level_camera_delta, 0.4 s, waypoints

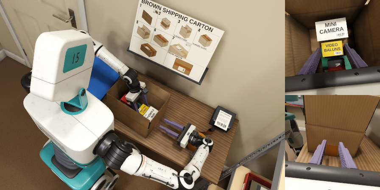R 232 1202 569, -80 24 55, 56 0 83, 40. L 107 1197 658, 31 93 -21, -55 0 -83, 74. Base. Camera 1293, 8 84 53, 100 -9 0

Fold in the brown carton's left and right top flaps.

R500500500500500500500 L500349501 B500500500
